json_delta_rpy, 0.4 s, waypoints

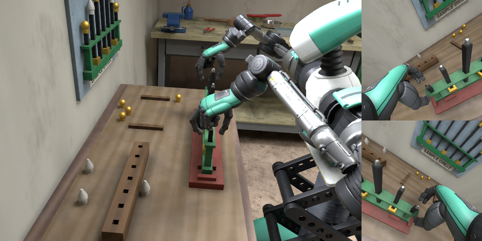R 455 -200 189, 1 13 -99, 100 1 1, 43, tips 15 18 124, 24 75 126, 6 75 126, -10 41 62, -21 40 56. L 453 194 189, 2 -12 -99, -100 -1 -2, 42, tips 15 -18 125, 24 -76 126, 6 -75 125, -10 -41 63, -21 -39 56. Base. Camera 497 935 615, 5 -88 -48, -100 -8 5

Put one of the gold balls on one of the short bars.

{"right": {"position": {"x": 26.9, "y": -27.6, "z": 6.1}, "rotation": {"roll": -0.3, "pitch": 0.3, "yaw": 0.1}, "grip": 0.45, "thumb": {"thumb_x": 0.0, "thumb_y": 0.9, "thumb_z": 0.0}, "index": {"index_x": -0.2, "index_y": -0.2, "index_z": 0.0}, "middle": {"middle_x": 0.0, "middle_y": 0.2, "middle_z": 0.0}, "ring": {"ring_x": 0.0, "ring_y": 0.0, "ring_z": 2.0}, "little": {"little_x": 0.0, "little_y": 0.0, "little_z": 2.0}}, "left": {"position": {"x": -10.4, "y": 53.7, "z": 49.9}, "rotation": {"roll": -5.6, "pitch": -3.7, "yaw": -10.7}, "grip": 0.45, "thumb": {"thumb_x": 0.1, "thumb_y": 0.1, "thumb_z": 0.0}, "index": {"index_x": 0.0, "index_y": -0.2, "index_z": 0.0}, "middle": {"middle_x": 0.0, "middle_y": -0.2, "middle_z": 0.0}, "ring": {"ring_x": -0.1, "ring_y": 0.1, "ring_z": 1.0}, "little": {"little_x": 0.0, "little_y": 0.0, "little_z": 2.0}}, "base": {"forward": 0.4, "left": 0.0, "turn_left": 0.0}}
